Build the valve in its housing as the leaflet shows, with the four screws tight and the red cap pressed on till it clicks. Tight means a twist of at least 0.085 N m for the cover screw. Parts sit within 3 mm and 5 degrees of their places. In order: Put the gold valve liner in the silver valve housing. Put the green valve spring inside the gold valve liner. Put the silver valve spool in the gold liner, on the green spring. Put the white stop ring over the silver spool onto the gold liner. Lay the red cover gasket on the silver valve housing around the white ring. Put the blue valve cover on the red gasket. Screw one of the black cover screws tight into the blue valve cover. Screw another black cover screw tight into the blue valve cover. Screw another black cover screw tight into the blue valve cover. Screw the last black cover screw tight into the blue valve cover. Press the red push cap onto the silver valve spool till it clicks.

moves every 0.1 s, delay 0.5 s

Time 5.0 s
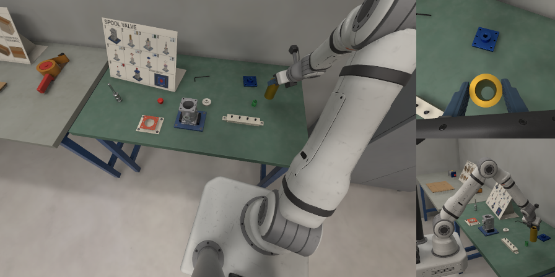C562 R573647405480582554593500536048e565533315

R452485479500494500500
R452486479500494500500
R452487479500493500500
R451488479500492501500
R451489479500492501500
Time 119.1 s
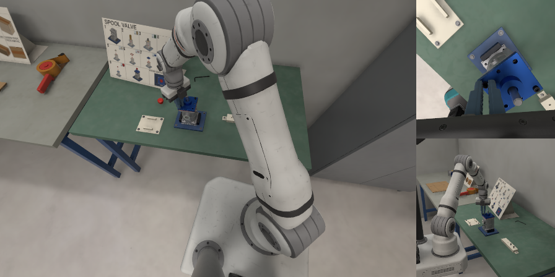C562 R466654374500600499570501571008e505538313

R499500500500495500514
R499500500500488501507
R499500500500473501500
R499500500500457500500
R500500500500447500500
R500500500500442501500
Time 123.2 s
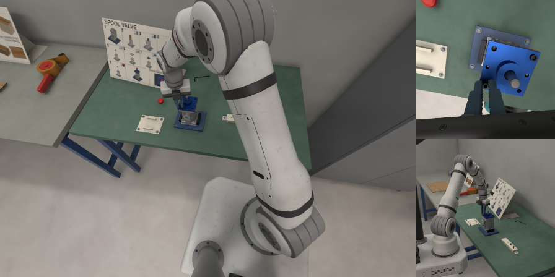C562 R466654374499600500600501495009e505538313

R499500500500560499500
R499500500500560500500
R500500500500559500500
R500500499500559499500
R500500499500560499500
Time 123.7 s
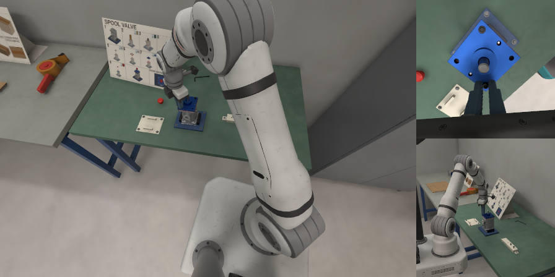C562 R466654374500600500541500409009e505538313

R500500499500560500500
R500500499500559500500
R500500499500559499500
R500500499500560499500
R499500499500560500500
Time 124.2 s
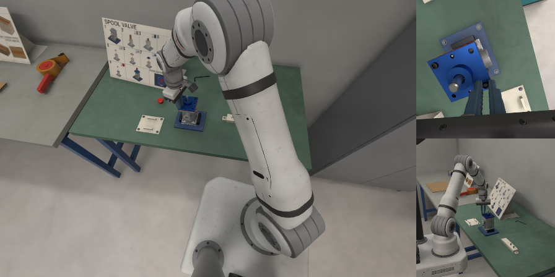C562 R466654374500600500436500423009e505538313

R499500499500559500500
R499500499500559500500
R499500499500559499500
R499500499500560499500
R499500499500560500500
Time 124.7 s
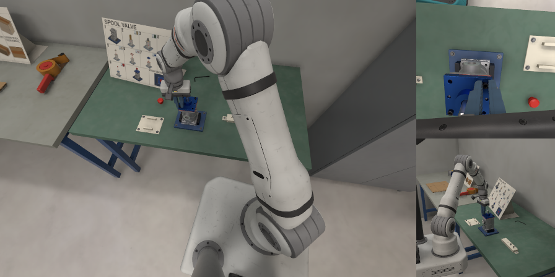C562 R466654374500600500403500524009e505538313

R499500499500559500500
R499500499500559500500
R499501499500560500500
R499501499500556500500
R499500499500534500500
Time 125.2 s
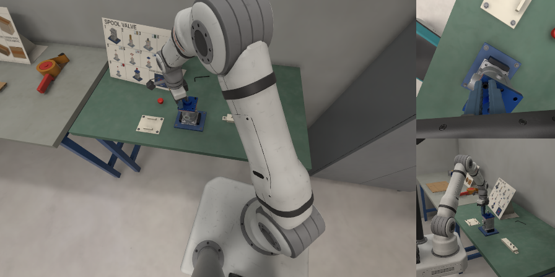C562 R466654374500600500479500598009e505538313

R499500499500512500500
hold
hold
R499500499500495500514
R499500499500488500506
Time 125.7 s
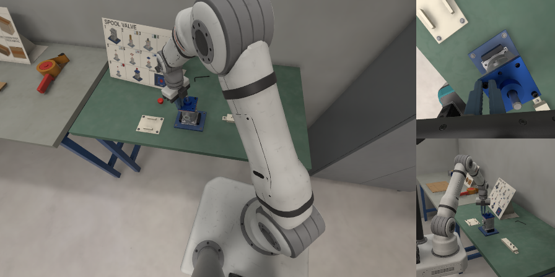C562 R466654374499600500568501573009e505538313

R499500499500472500500
R499500500499456501500
R500500500499447501500
R501500500500443501500
R500500500500441501500
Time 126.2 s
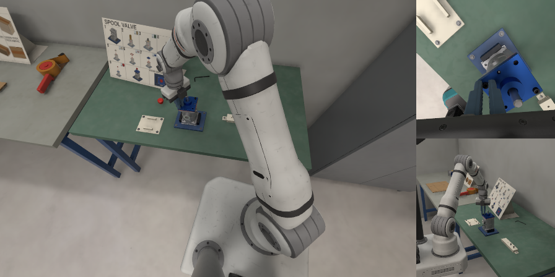C562 R466654374500600500564500577011e505538313

R500500500500440500500
R500500500500440500500
R500500500500441501500
R500499500499441501500
R501500500500440500500
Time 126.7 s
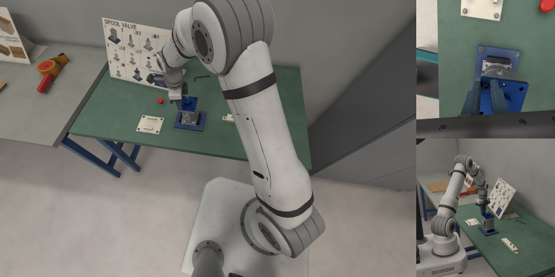C562 R466654374499600499473500596015e505538313

R500500500500440500500
R500500500500441501500
R500500500499441501500
R500500500500441500500
R500499500500440500500
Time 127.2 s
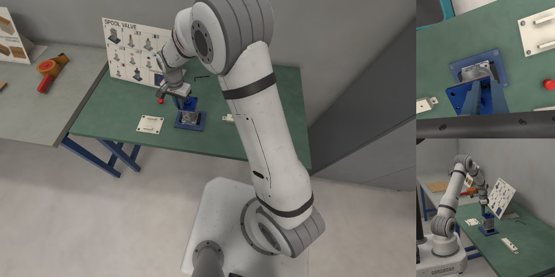C562 R466654374500600499404500529015e505538313

R500499499500440501500
R500500500500441501500
R500500500500441500500
R500500500500441500500
R500500500500440501500
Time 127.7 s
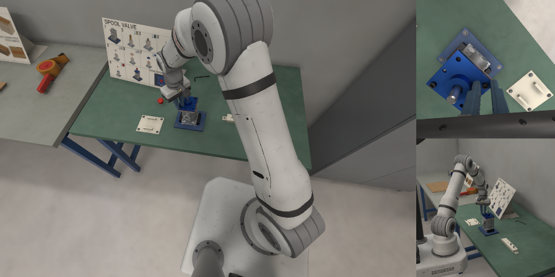C562 R466654374500600500441500419015e505538313

R500500500500440501500
R500499500500441500500
R500499500500441500500
R500500500500441501500
R500500500500440501500
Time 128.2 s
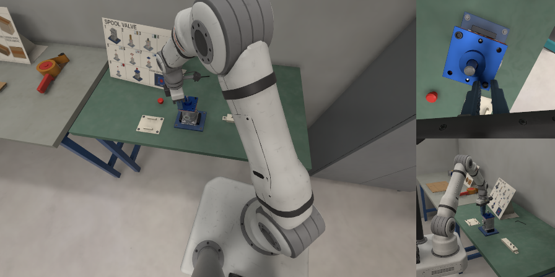C562 R466654374499600500546500411015e505538313

R500500500500444501500
R500500500500465500500
hold
hold
hold
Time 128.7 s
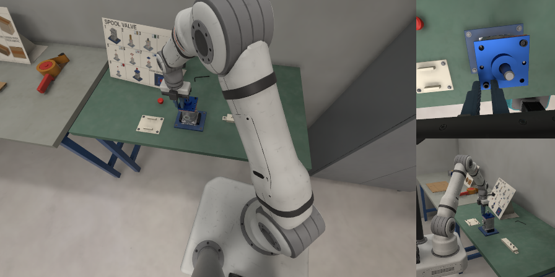C562 R466654374499600500600501491015e505538313

R500499499500504500485
R500499499500511500500
R500500500500528500500
R500500500500543500500
R499500500500553500500
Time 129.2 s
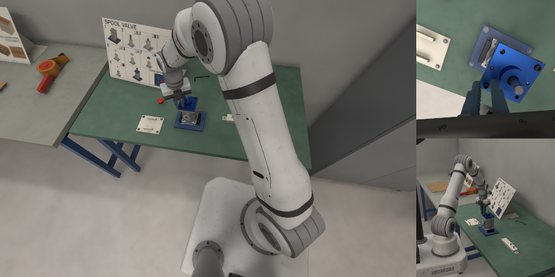C562 R466654374500600500594501533015e505538313

R499500500500557499500
R499500500500559499500
R500500500500560500500
R500500500500560500500
R500500500500559499500
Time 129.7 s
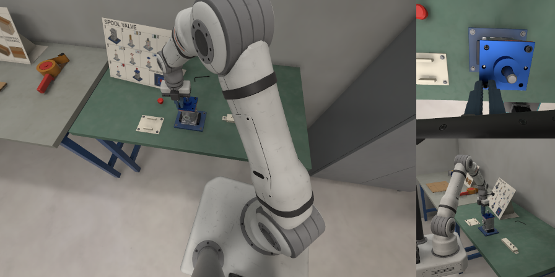C562 R466654374499600500597501474008e505538313

R500500500500559499500
R500500499500560499500
R500500499500560499500
R500500499500559499500
R500500499500559500500
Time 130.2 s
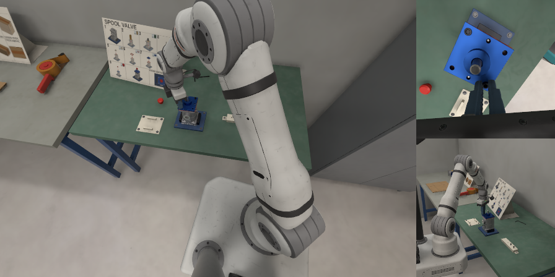C562 R466654374499600500520500402008e505538313

R500500499500560500500
R500500499500560500500
R500500498500559500500
R499500498500559499500
R499500498499560499500
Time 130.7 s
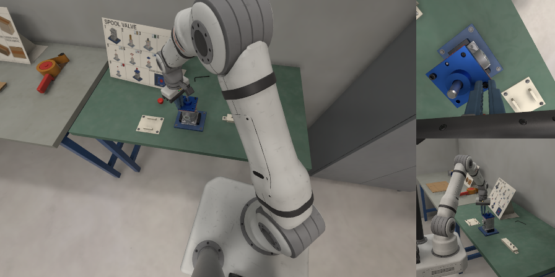C562 R466654374500600500421500439008e505538313

R499500498500560500500
R499500498500559500500
R499500499500559500500
R499500499500560500500
R499500499500560500500
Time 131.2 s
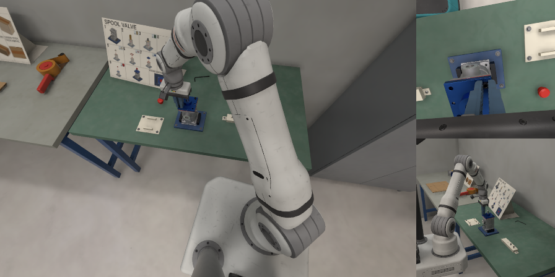C562 R466654374500600500411501545008e505538313

R498500499500559500500
R498500499500559500500
R498500499500555500500
R499500500500535500500
R499500500500513500500
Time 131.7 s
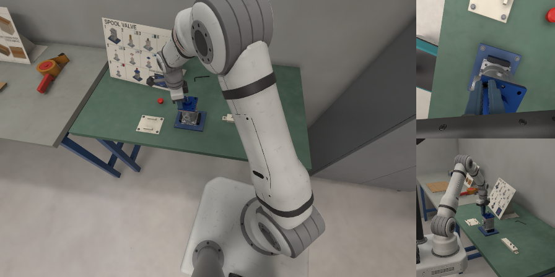C562 R466654374500600499502501600008e505538313

hold
hold
R499500500500495500514
R499500500500488500507
R499500500500472501500
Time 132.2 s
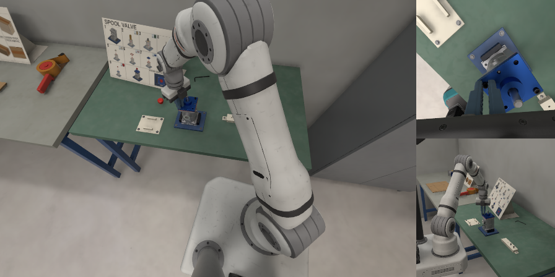C562 R466654374499600499570501572008e505538314

R500500500500457501500
R500500500500447501500
R500500500500443500500
R500500500500441500500
R500500499500441501500
